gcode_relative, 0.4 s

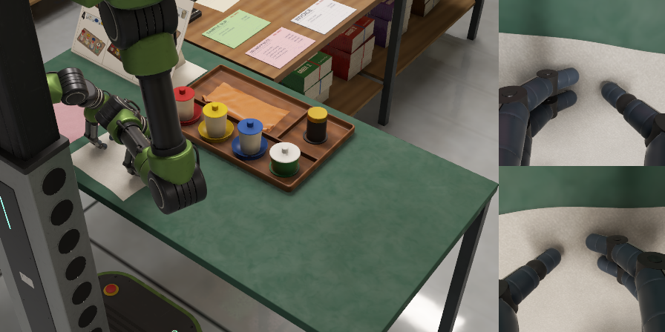R 236 -6 797, -1 0 -100, -100 6 1, 28, tips 0 -28 146, 12 12 147, -12 21 147. L 252 163 797, -1 0 -100, 100 -7 -1, 21, tips 0 27 146, 12 -11 147, -12 -11 147. Base. Camera -773 -1144 2168, 58 45 -67, 61 -79 -1

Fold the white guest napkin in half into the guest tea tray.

T1 G91 G1 X-0.3 Y-0.1 Z-0.3 A0.0 B0.0 C0.0 S0.0
T1 M100 (thumb) 0.0 27.1 -10.7
T1 M100 (index) 0.0 -17.2 -9.2
T1 M100 (middle) 0.0 -19.6 -8.1
T2 G91 G1 X0.0 Y0.0 Z0.0 A0.0 B0.0 C0.0 S15.2
T2 M100 (index) 0.0 4.1 0.2
T2 M100 (middle) 0.0 5.7 0.2
